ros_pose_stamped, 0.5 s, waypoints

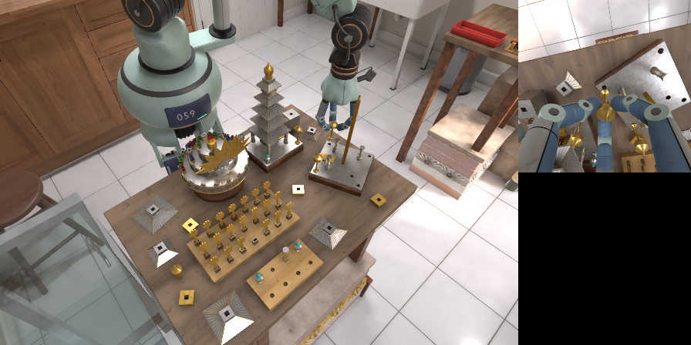R 396 280 101, 0 0 -100, 84 -54 0, 18, tips 0 -15 146, 15 9 146, -16 9 146. Base. Camera 856 -201 655, -57 31 -76, 51 86 -3
pose: {position: {x: 0.3959, y: 0.2799, z: 0.1014}, orientation: {x: 0.877, y: 0.481, z: -0.001, w: 0.002}}
gripper: {position: 0.0178}
thumb: {thumb_x: 0.0000, thumb_y: -0.0149, thumb_z: 0.1465}
index: {index_x: 0.0151, index_y: 0.0086, index_z: 0.1463}
middle: {middle_x: -0.0160, middle_y: 0.0093, middle_z: 0.1461}
base: {forward: 0.0000, left: 0.0000, turn_left: 0.000}

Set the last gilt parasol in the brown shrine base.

pose: {position: {x: 0.3950, y: 0.2804, z: 0.0877}, orientation: {x: 0.879, y: 0.477, z: 0.000, w: 0.001}}
gripper: {position: 0.0033}
thumb: {thumb_x: 0.0000, thumb_y: -0.0066, thumb_z: 0.1429}
index: {index_x: 0.0055, index_y: 0.0030, index_z: 0.1416}
middle: {middle_x: -0.0056, middle_y: 0.0032, middle_z: 0.1413}
